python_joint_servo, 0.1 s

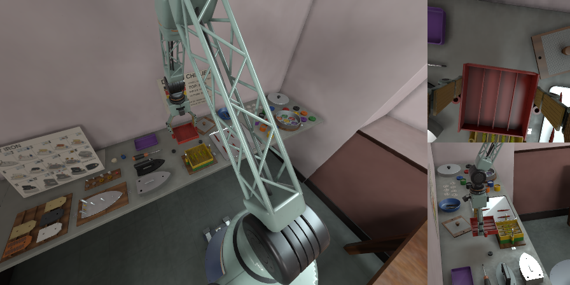R joints -1 45 106 0 28 2, 797 20 143, 3 0 -100, -2 -100 0, 147. Torso joints 252. Base. Head -28 49. Camera 49 173 838, 58 -31 -75, -47 -88 0
arm.servo_j([-0.025, 0.780, 1.852, 0.004, 0.480, 0.040])
arm.gripper.move(0.147)
torso.move(0.252)
base.move(0.000, 0.000, 0.000)
head.move(-0.485, 0.850)

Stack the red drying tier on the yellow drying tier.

arm.servo_j([-0.019, 0.725, 1.946, -0.003, 0.475, 0.033])
arm.gripper.move(0.139)
head.move(-0.482, 0.848)
